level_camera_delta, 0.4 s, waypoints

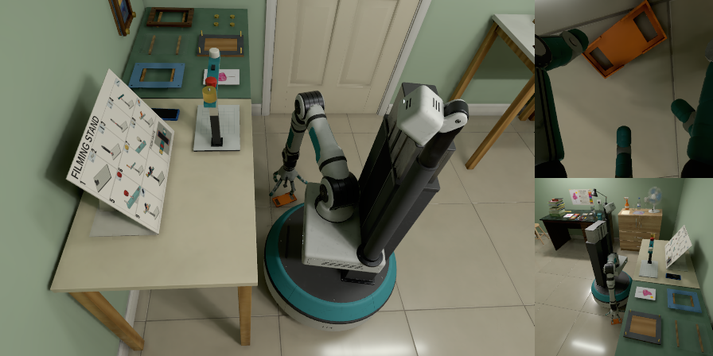R 172 1502 1150, 0 100 0, -42 0 91, 106, tips 0 -61 147, 111 -36 131, 36 49 147, -36 49 147, -106 -34 135. Base. Camera 1647, 4 78 62, 100 -5 0

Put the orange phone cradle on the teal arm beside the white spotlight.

R500566500500500500501t500500500i503499497m500500500r500500500l496499496 B500500500
